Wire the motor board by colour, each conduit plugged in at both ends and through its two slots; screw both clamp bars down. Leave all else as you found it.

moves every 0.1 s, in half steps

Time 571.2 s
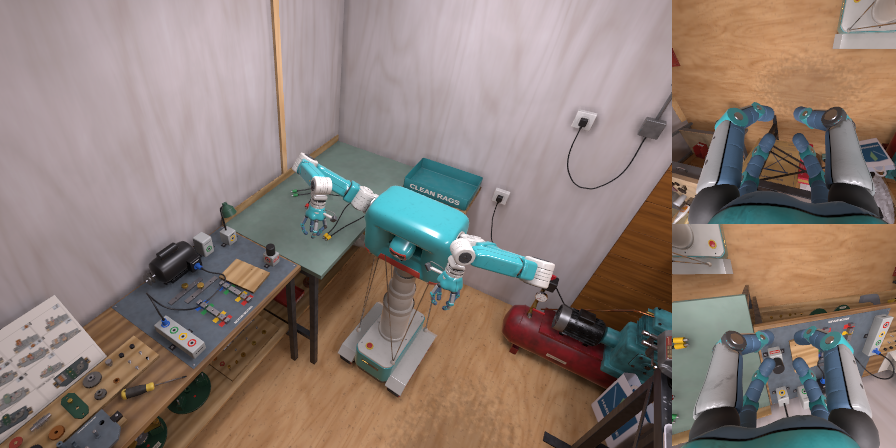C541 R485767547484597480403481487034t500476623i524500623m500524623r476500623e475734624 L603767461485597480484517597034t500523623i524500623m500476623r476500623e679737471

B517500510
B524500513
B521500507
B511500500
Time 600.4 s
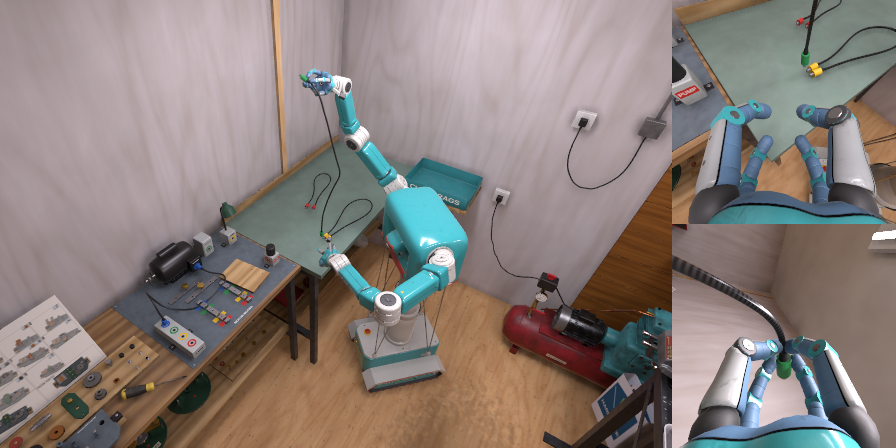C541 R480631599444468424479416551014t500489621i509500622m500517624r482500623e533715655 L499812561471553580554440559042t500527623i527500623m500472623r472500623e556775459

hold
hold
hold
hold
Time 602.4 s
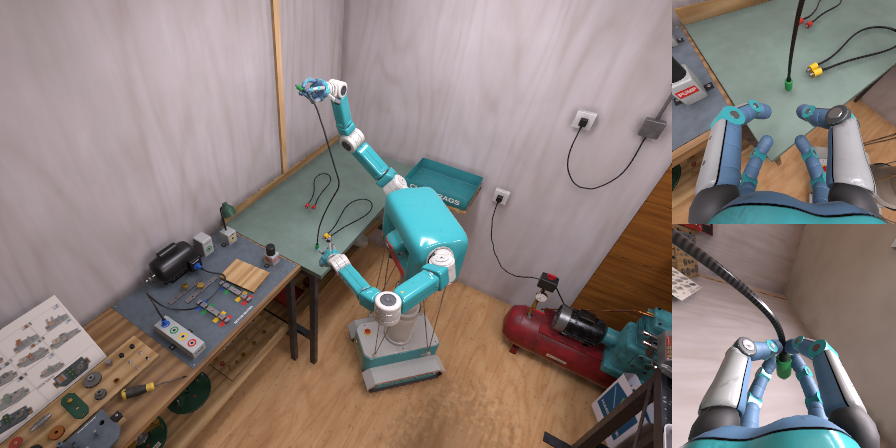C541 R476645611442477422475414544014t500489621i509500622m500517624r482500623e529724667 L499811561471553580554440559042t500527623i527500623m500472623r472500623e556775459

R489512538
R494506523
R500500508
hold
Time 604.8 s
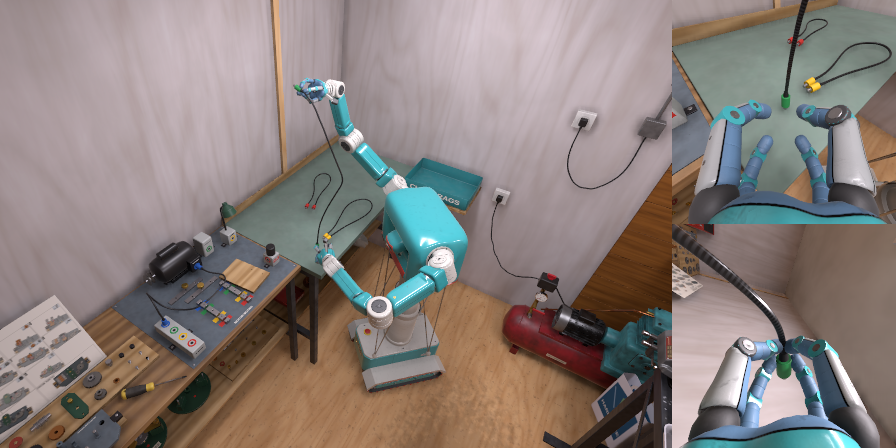C541 R473647617442478422474414544014t500489621i509500622m500517624r482500623e528726670 L495817572475541588560435547042t500527623i527500623m500472623r472500623e552792467

L478532565521512507500
L481528561519510507500
L485524556513506505500
L488522551509504504500
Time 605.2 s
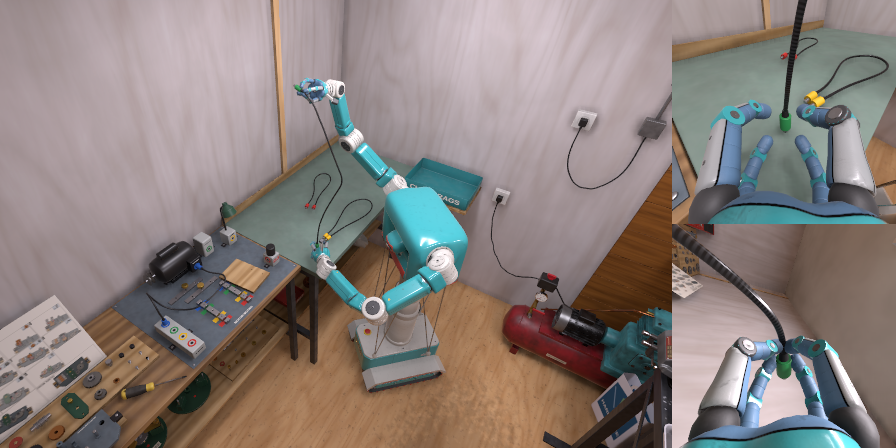C541 R474647616442478422474414544014t500489621i509500622m500517624r482500623e528726670 L490825587481526595566432532042t500527623i527500623m500472623r472500623e550810482

L492516543
L495512538
L494510535
L495510532
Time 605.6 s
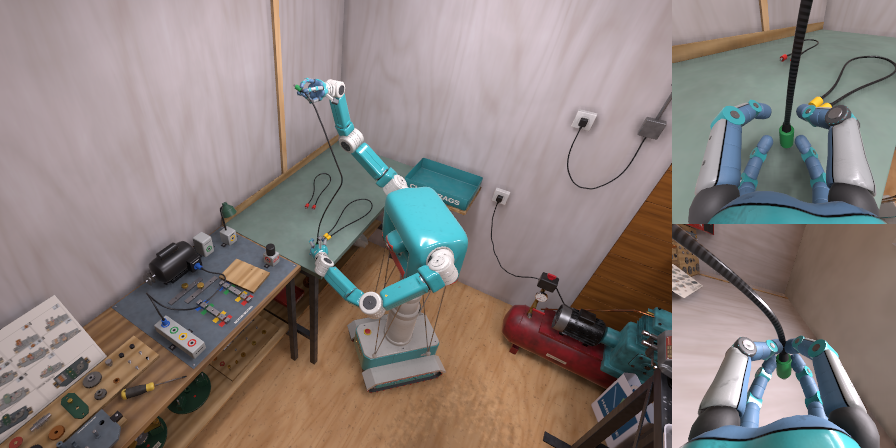C541 R474647616442477422475414544014t500489621i509500622m500517624r482500623e528726670 L489828595482525595567432530042t500527623i527500623m500472623r472500623e549814492

L497504520
L500500508
L501498502
hold
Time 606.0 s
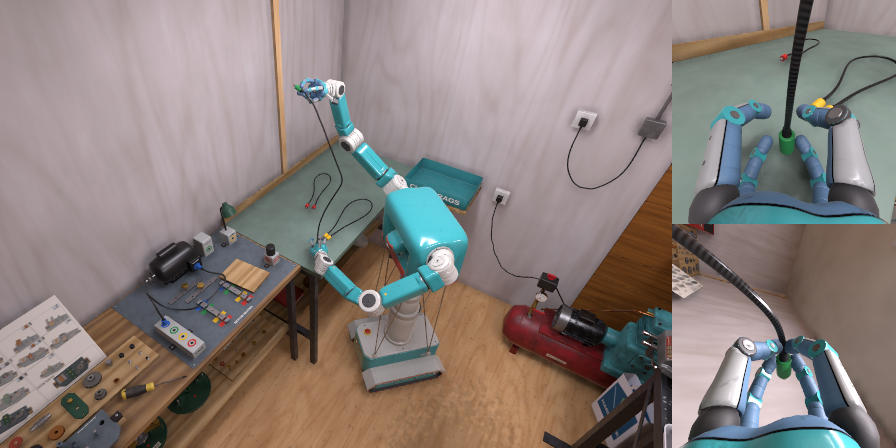C541 R474647616442477422475414544014t500489621i509500622m500517624r482500623e528726670 L488829597481525595567432531042t500527623i527500623m500472623r472500623e548814494

hold
hold
hold
hold
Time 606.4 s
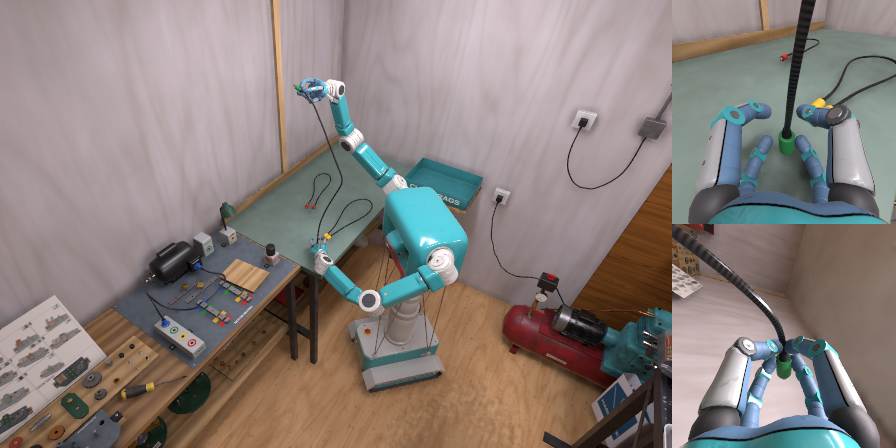C541 R474647616442477422475414544014t500489621i509500622m500517624r482500623e528726670 L488829597481525595567432531042t500527623i527500623m500472623r472500623e548814494

L504496501498500500500t500499500i499500500m500501500r501500500
L507494504497500497500t500496500i496500500m500504500r505500500
L507494504497500497500t500488500i488500500m500512500r513500500
L504496501t500488500i488500500m500512500
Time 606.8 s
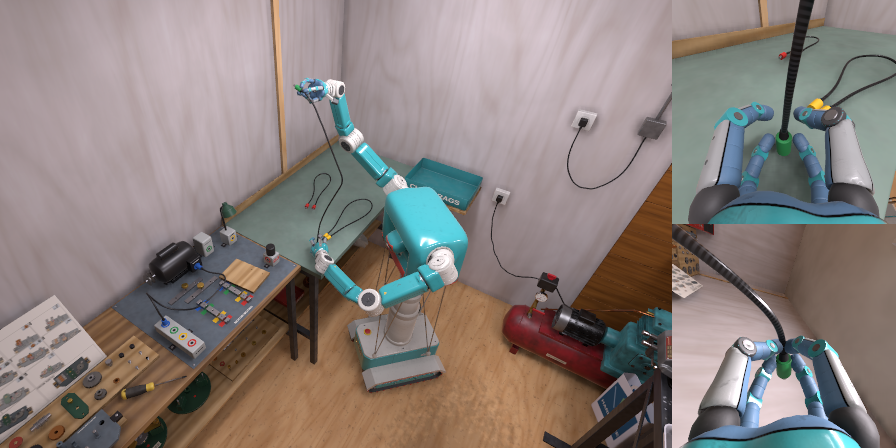C541 R474647617442477422475414544014t500489621i509500622m500517624r482500623e528726670 L489828598482527595566432532034t500523623i524500623m500476623r476500624e548812494

Lt500488500i488500500m500513500r513500500
L502498500t500496499i495500499m500504498r505500498
Lt500494495i489500493m500515491r516500491
Lt500482489i475500484m500532481r532500480
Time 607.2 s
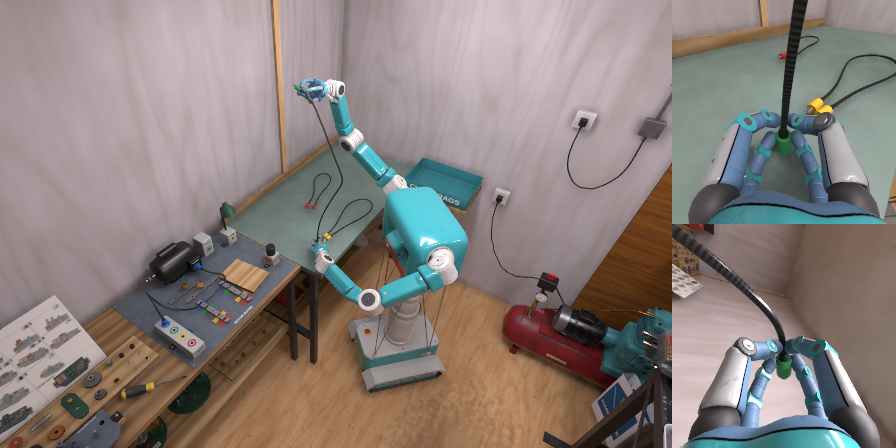C541 R474647617442477422475414544014t500489621i509500622m500517624r482500623e528726670 L489829598482527595566432532018t500512621i512500621m500480623r482500624e548812494

Lt500477485i469500477m500539473r539500472
Lt500480488i472500480
hold
Lr537500473
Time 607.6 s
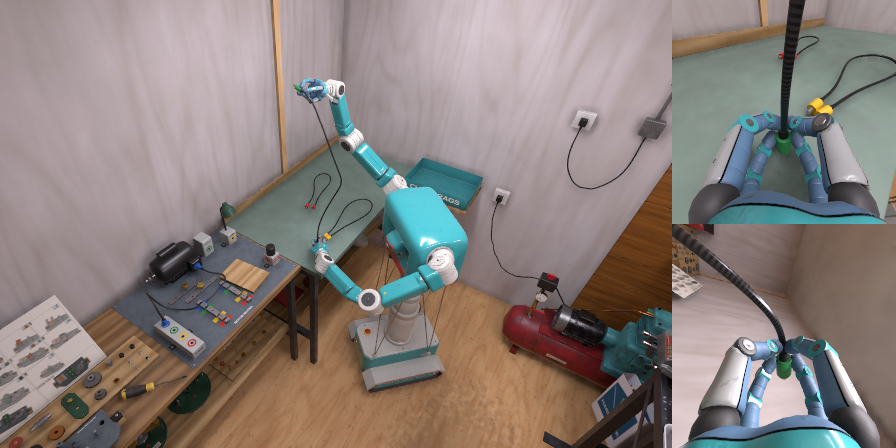C541 R474647616442477422475414544014t500489621i509500622m500517624r482500623e528726670 L489829598482527595566432532015t500510621i510500621m500482624r483500624e548812494

hold
hold
hold
hold
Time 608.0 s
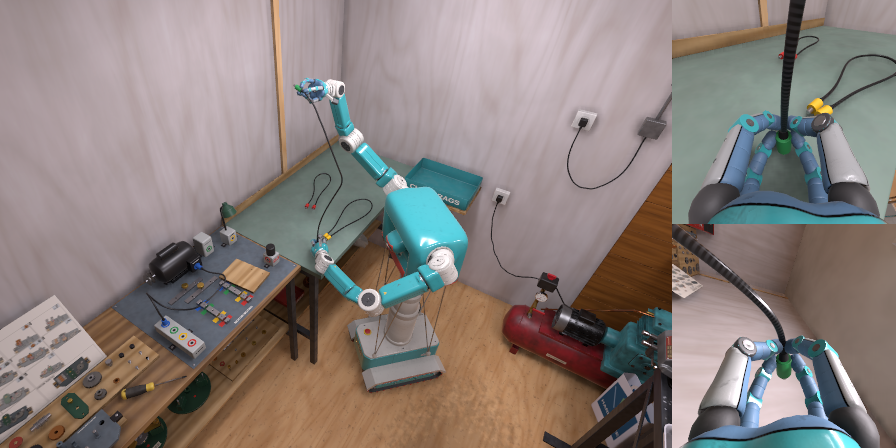C541 R474647616442477422475414544014t500489621i509500622m500517624r482500623e528726670 L489829598482527595566432532015t500510621i510500621m500482624r483500624e548812494

hold
hold
hold
hold
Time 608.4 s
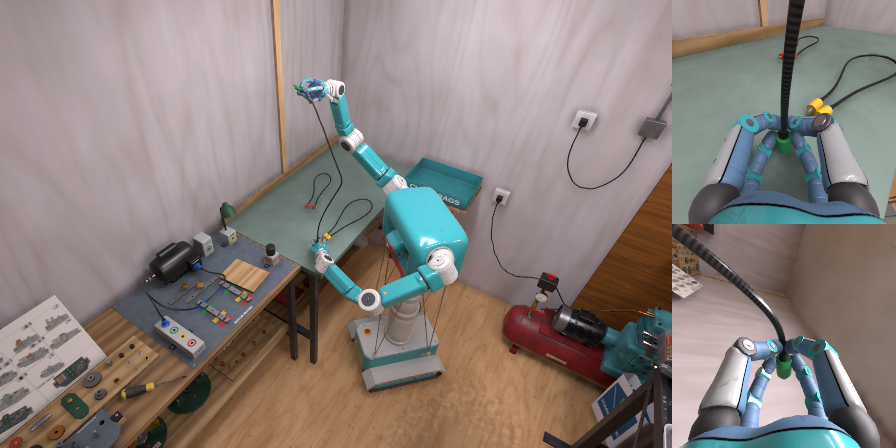C541 R474647616442477422475414544014t500489621i509500622m500517624r482500623e528726670 L489829598482527595566432532015t500510621i510500621m500482624r483500624e548812494

R508502508501500494500 L506476491498498500500
R515508516505498489500 L509456480496498499500
R522514522508498483500 L514444466494496499500
R522524528509500478500e521494525 L519438455492496498500
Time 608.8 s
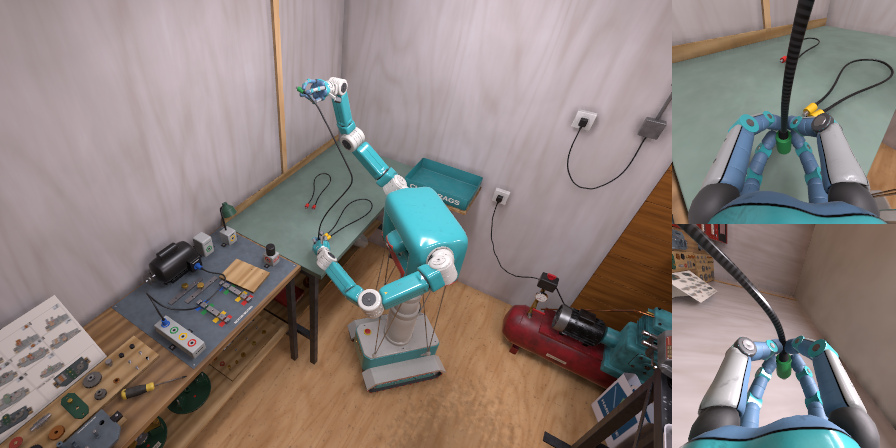C541 R476650619441485421468415541014t500489621i509500622m500517624r482500623e530725672 L491821594480530593565432535015t500510621i510500621m500482624r483500624e546805487

R523536532511500472500 L524432442492496498500e501418428
R526542539514502468500 L528428435492496498500
R526550545517504465500 L532426425490496498500
R527560552518504459500 L535426414490496498500
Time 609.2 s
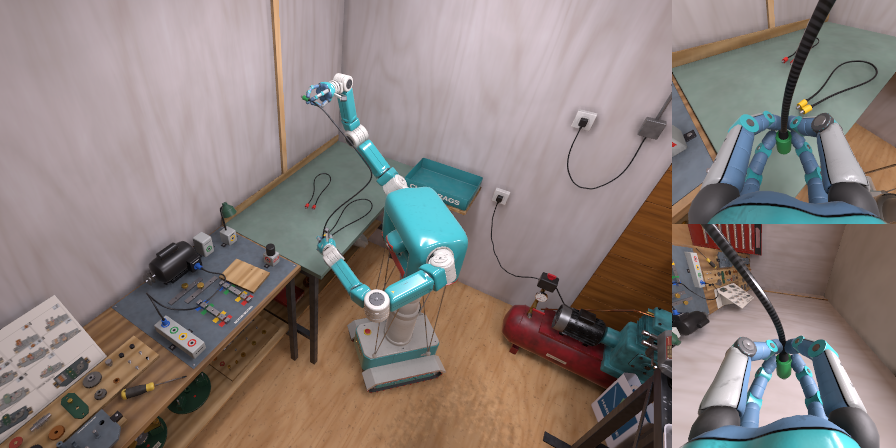C541 R481662629439511422446423532014t500489621i509500622m500517624r482500623e535724679 L497804576477537590562434543015t500510621i510500621m500482624r483500624e548787470

R525568559521506456500 L539426406490494498500
R520576564521510454500 L540428401491494496500
R515584574523514454500 L542430393491494496500
R507592582526518453500 L545434387488496497500m500537474
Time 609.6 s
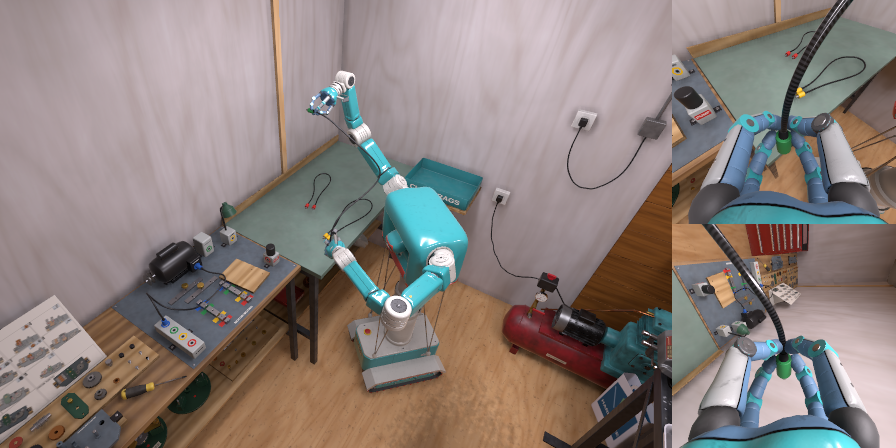C541 R485681645442544432424441527014t500489621i509500622m500517624r482500623e538725685 L506789553473544586558436551015t500510621i510500621m500482624r483500624e562773452

R499602592526520453500 L546438385488496497500
R491610599526522453500e512524536 L546444383491494496500e596464441
R479620604527526455500e519528541 L546452383491496496500e598468449
R474630601527526457500e518536543 L546456385490496498500
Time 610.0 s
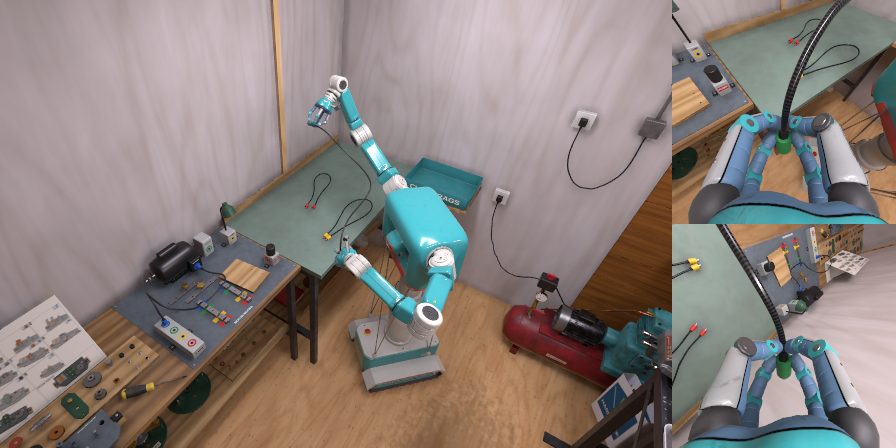C541 R483704664450571450413462531014t500489621i509500622m500517624r482500623e541730693 L515779531471550582555439557015t500510621i510500621m500482624r483500624e583765439

R487640563525524463500e522554555 L541464397492496498500
R503646521523524471500 L536470408495496497500
R517652488523524473500 L533476411495496497500
R531652458522524474500 L535480412492498498500
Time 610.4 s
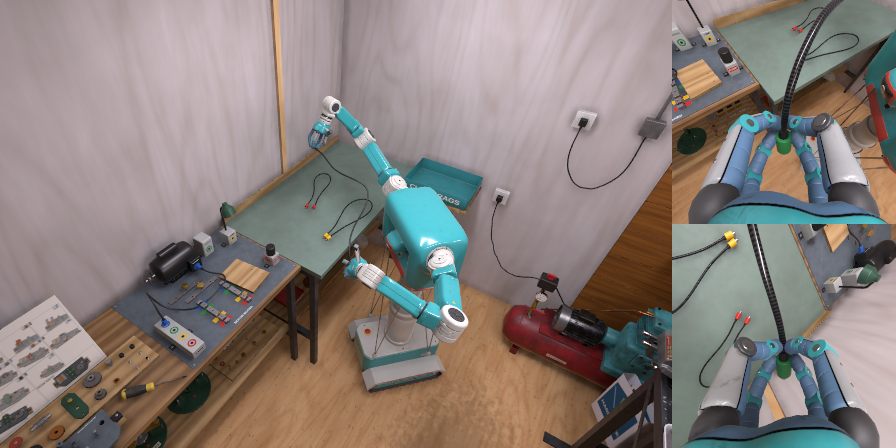C541 R484742671465591476413478544014t500489621i509500622m500517624r482500623e548742705 L524772507469556577551441563015t500510621i510500621m500482624r483500624e601761434

R537646441522524476500 L532484415492498498500
R536630436522522478500 L530488425495496497500
R527594449516516485500 L524492444
R515544473508506494500 L511496472498500500500
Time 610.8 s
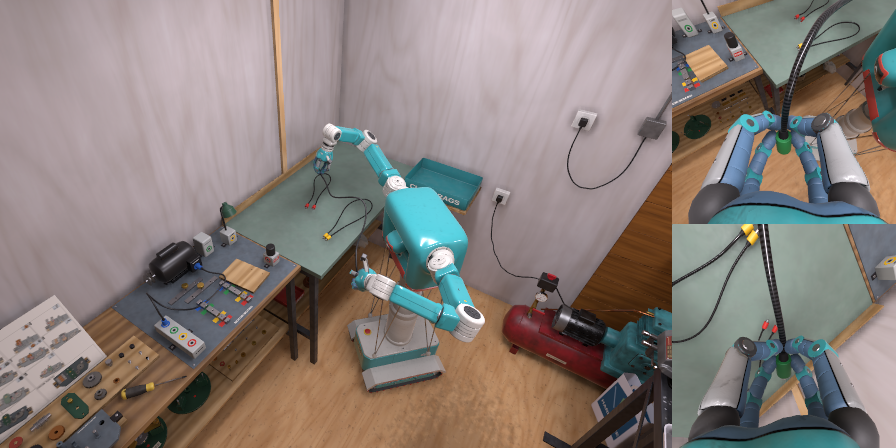C541 R490766660474596493417482553014t500489621i509500622m500517624r482500623e550747709 L530771493469559575549443566015t500510621i510500621m500482624r483500624e614758433

hold
R502498500500500498500
hold
hold
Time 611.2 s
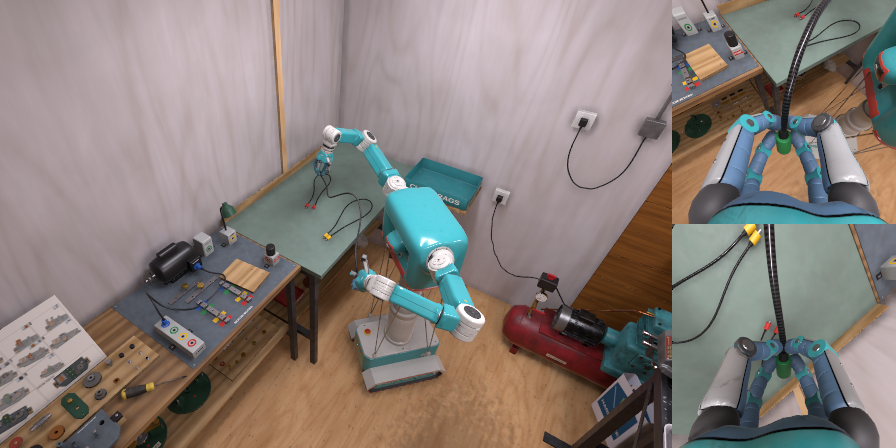C541 R491767659476597495417482553014t500489621i509500622m500517624r482500623e549747708 L530771492469559574549443566015t500510621i510500621m500482624r483500624e614758433

hold
L502496500
hold
hold
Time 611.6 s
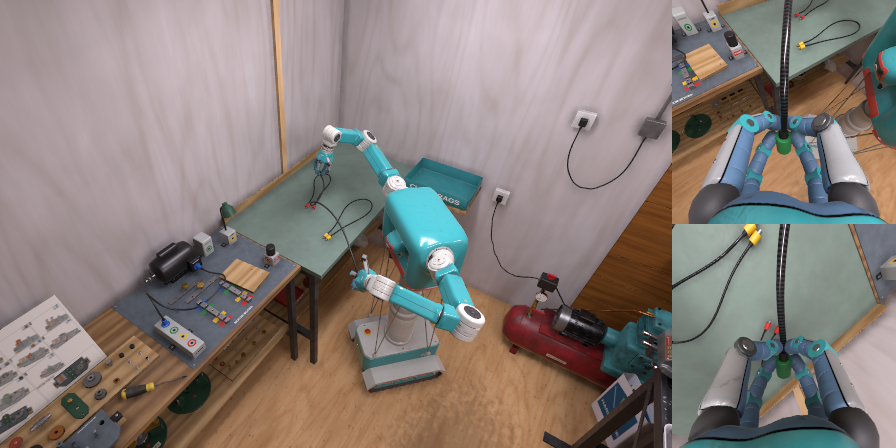C541 R491767659476597495417482553014t500489621i509500622m500517624r482500623e549747708 L530771492469559574549443566015t500510621i510500621m500482624r483500624e614757433

hold
hold
hold
hold
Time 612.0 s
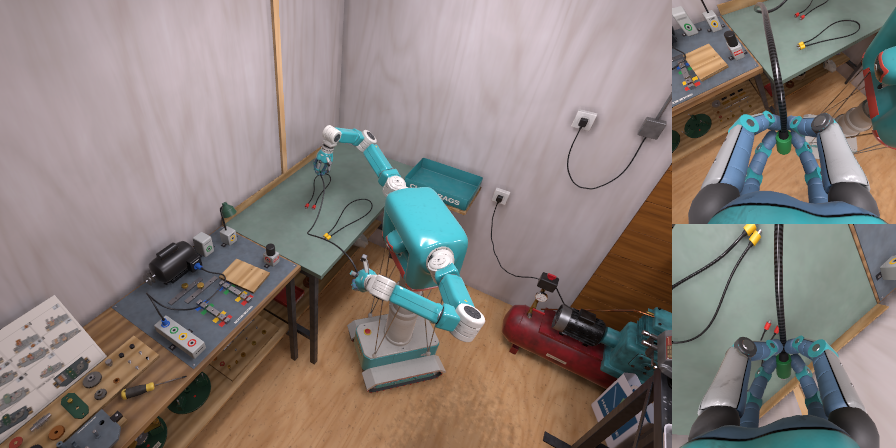C541 R491767660476597495417482553014t500489621i509500622m500517624r482500623e549747708 L530771492469559574549443566015t500510621i509500621m500482624r483500624e614757433

hold
hold
hold
hold
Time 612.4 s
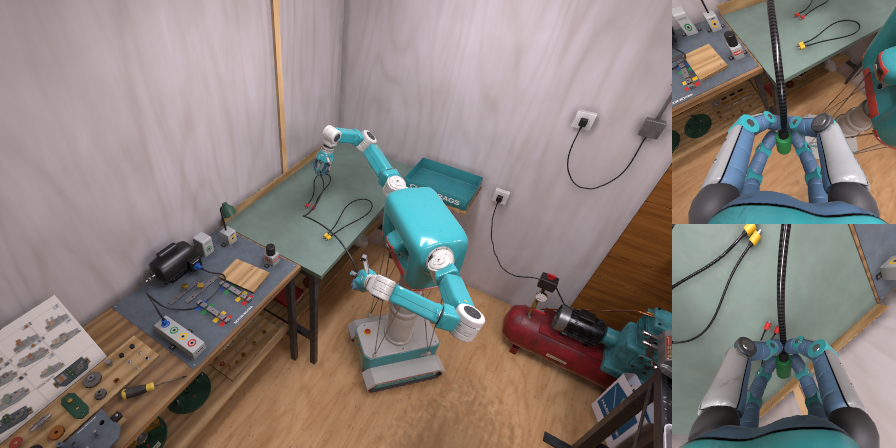C541 R491767659476597495417482553014t500489621i509500622m500517624r482500623e549747708 L530771492469559574549443566014t500510621i509500621m500482624r483500624e614757433

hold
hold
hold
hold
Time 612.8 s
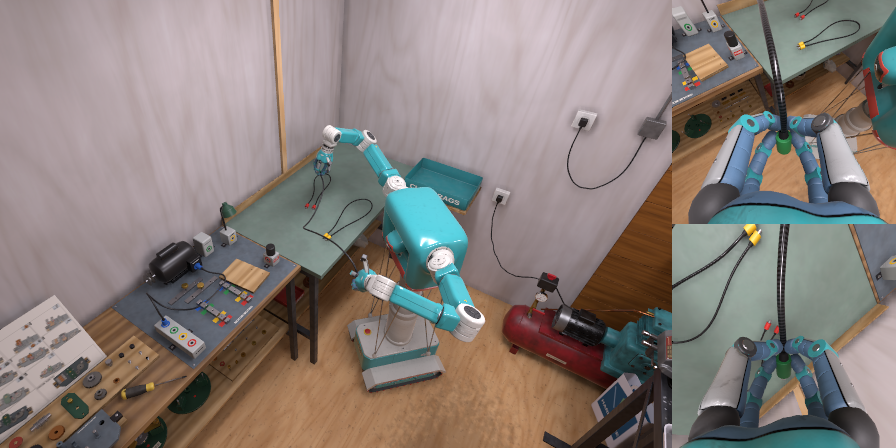C541 R491767659476597495417482553014t500489621i509500622m500517624r482500623e549747708 L530771492469559574549443566014t500510621i509500621m500482624r483500624e614758433

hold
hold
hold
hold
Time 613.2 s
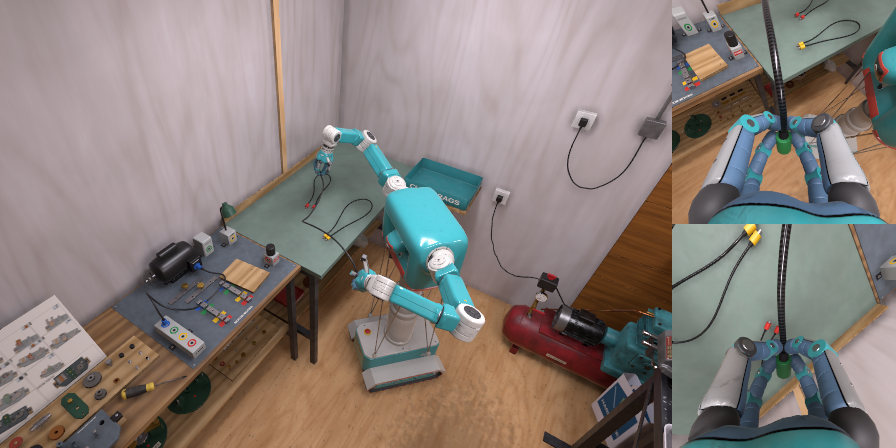C541 R491767660476597495417482553014t500489621i509500622m500517624r482500623e549747708 L530771492469559574549443566014t500509621i509500620m500482624r483500624e614758433

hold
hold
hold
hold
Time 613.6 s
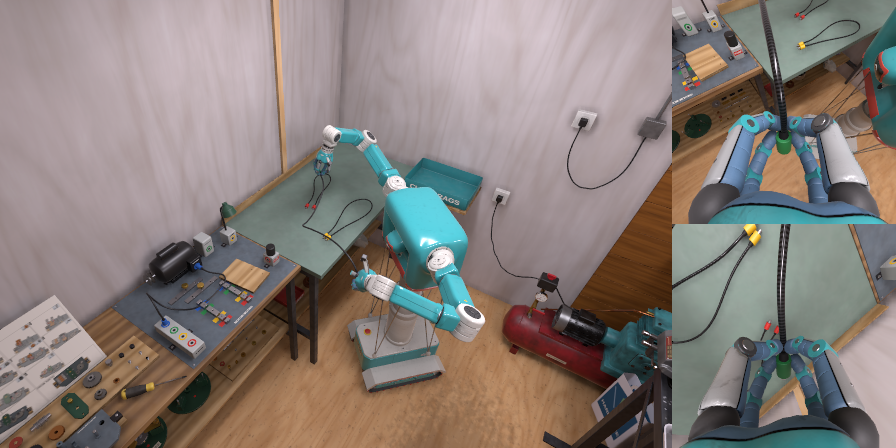C541 R491767660476597495417482553014t500489621i509500622m500517624r482500623e549747708 L530771492469559574549443566014t500509621i509500620m500482624r483500624e614758433

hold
B500500504
B501500514
B502500529
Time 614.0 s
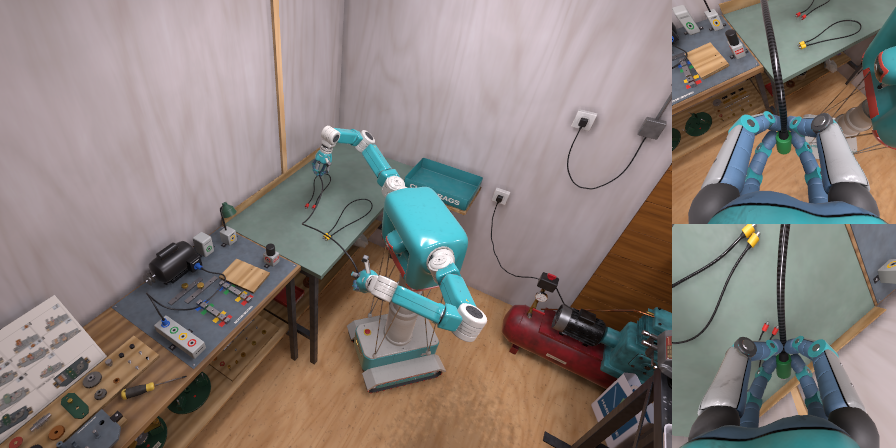C541 R488767657476597494416482551014t500489621i509500622m500517624r482500623e547747708 L532771490467559574548443567014t500509621i509500620m500482624r483500624e615758433

R501498496 L504498499 B503501542
B504502552
B504503560
L501498498500498500500 B504504567
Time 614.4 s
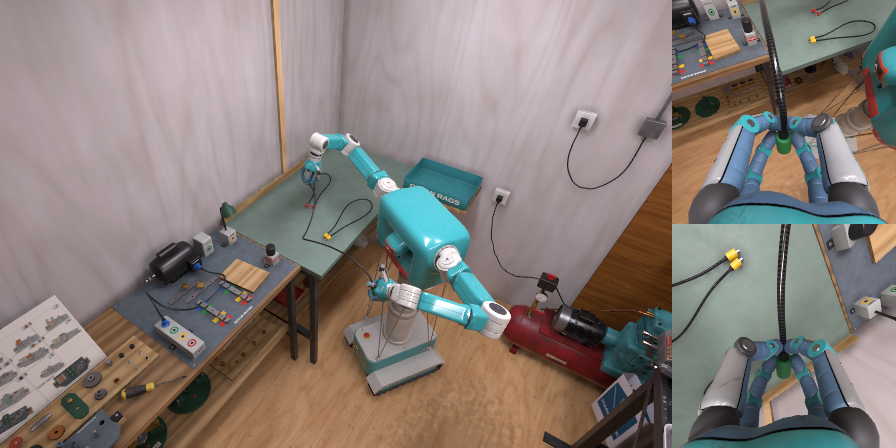C541 R477767639477597491410482539014t500489621i509500622m500517624r482500623e527747697 L543771480457559568538443573014t500509621i509500620m500482624r483500624e636757436

R500496500 B505507570
B506509570
B506510566
R500498500 B504512560
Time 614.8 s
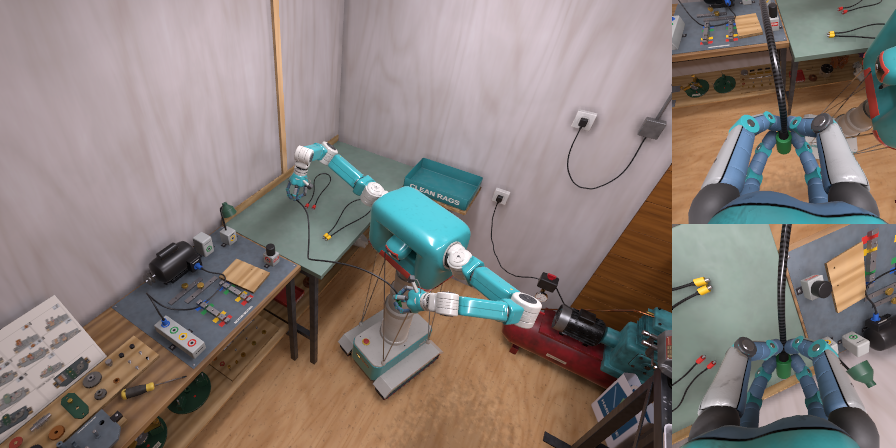C541 R463767606480597486403482517014t500489621i509500622m500517624r482500623e498747674 L565771467442559556519443580014t500509621i509500620m500482624r483500624e665757447

B503514553
B502517547
R501498499 L500498497 B501518540
B499520529
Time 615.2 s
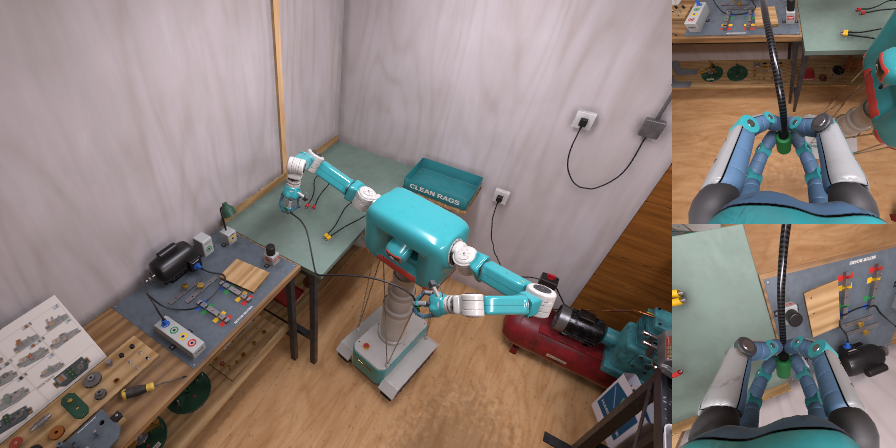C541 R457767580483597483402482500014t500489621i509500622m500517624r482500623e481747655 L581771461433559545505443582014t500509621i509500620m500482624r483500624e683757457

R501498504 B498521519
R503496506 B498522510
L503496503 B504523505
B518523505
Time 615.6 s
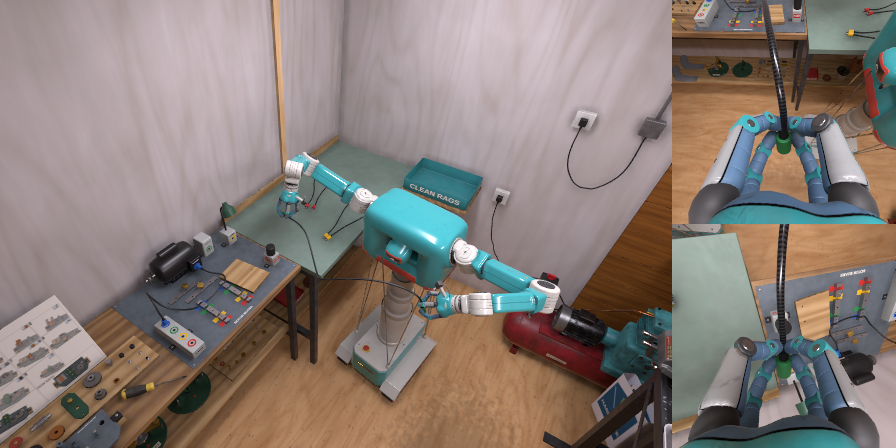C541 R456767572483597481402482495014t500489621i509500622m500517624r482500623e475747647 L586770459431559541500444583014t500509621i509500620m500482624r483500624e688757461

R498500494500500500500 B533523497
B542521492
L492500496500502500500 B543520491
R502496506 B537520489
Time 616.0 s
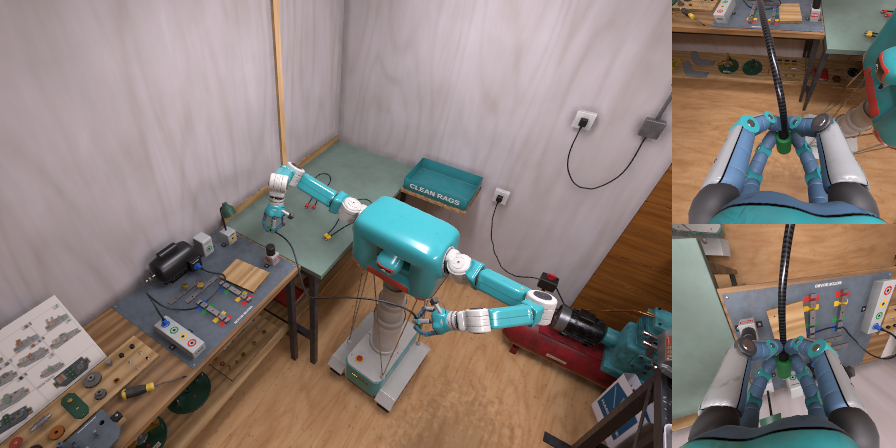C541 R442768549485597481402482490014t500489621i509500622m500517624r482500623e460747626 L577771442429559539497443582014t500509621i509500620m500482624r483500624e681757451

B526520485
hold
B501520478
B499519493
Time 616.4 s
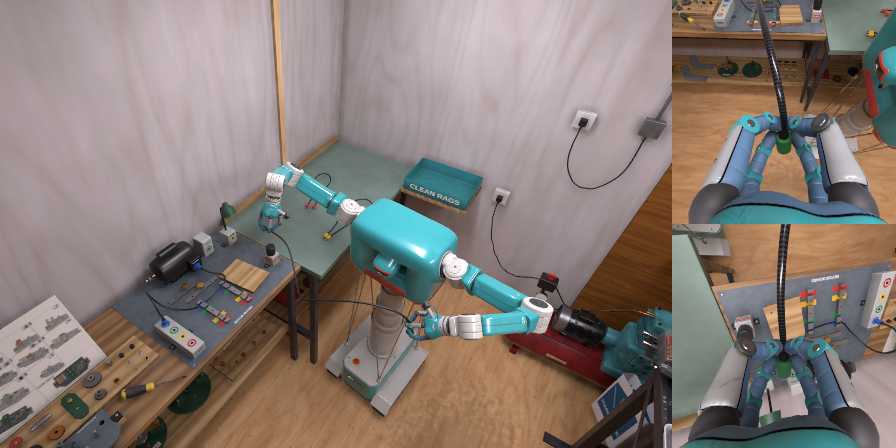C541 R440767551484597481402482494014t500489621i509500622m500517624r482500623e458747625 L571770440431559541500444583014t500509621i509500620m500482624r483500624e674758442

B501518504
B502518504
L500498500 B502518499
B503518497
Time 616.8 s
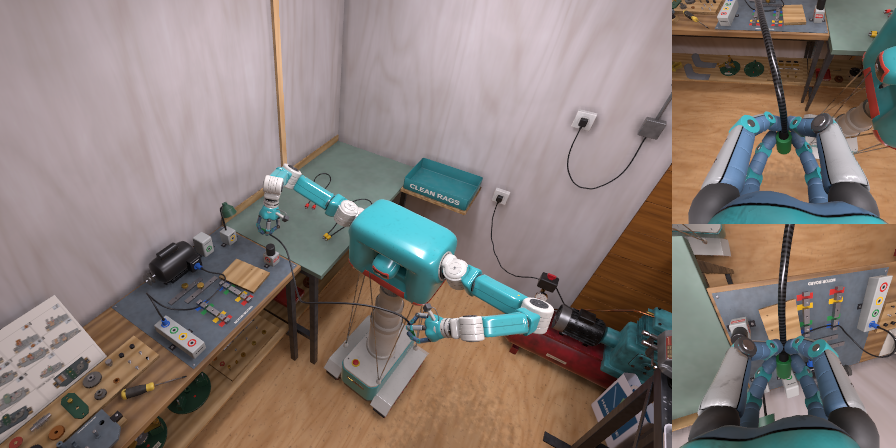C541 R439767547484597481402482492014t500489621i509500622m500517624r482500623e456747621 L572771437430559540499443582014t500509621i508500620m500482624r483500624e674758442

B504518498
B505518497
B506518496
B507519494
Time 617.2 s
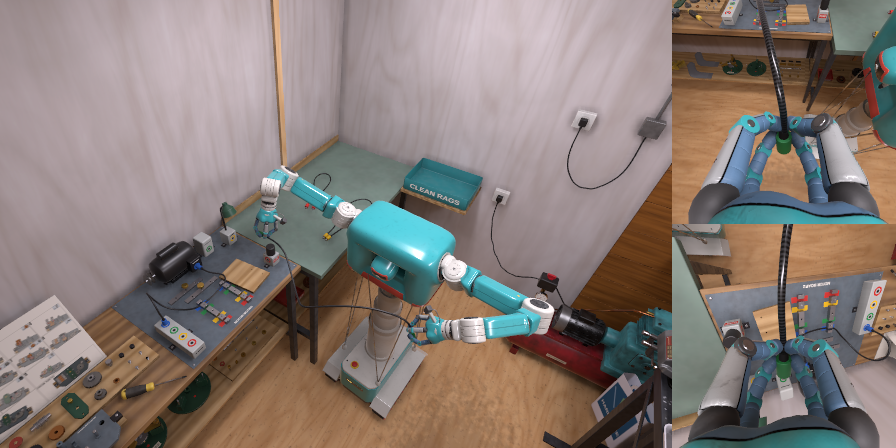C541 R437767541484597481402482490014t500489621i509500622m500517624r482500623e453747617 L572771435429559539497443582014t500509621i508500620m500482624r483500624e674757441

R502496503 B507519492
B507519489
B508519489
B509519490
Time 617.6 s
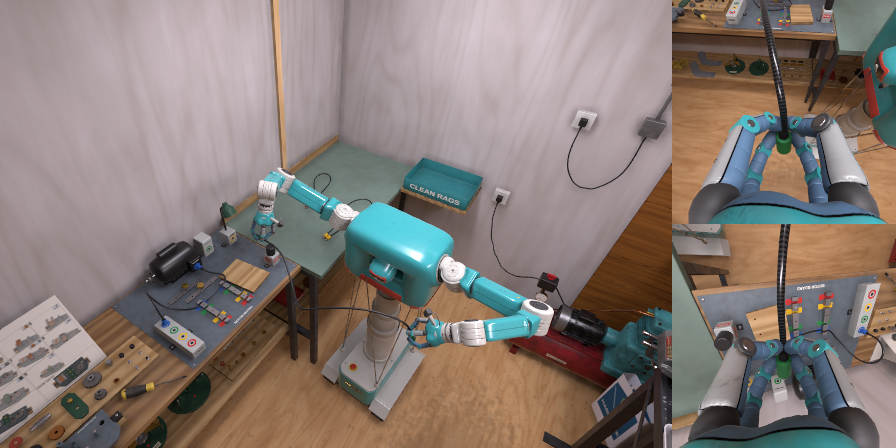C541 R434767536485597480402482489014t500489621i509500622m500517624r482500623e449747612 L571771431429559538496443582014t500509621i508500620m500482624r483500624e673757439

B509519488
B509519486
B509519486
B509519487
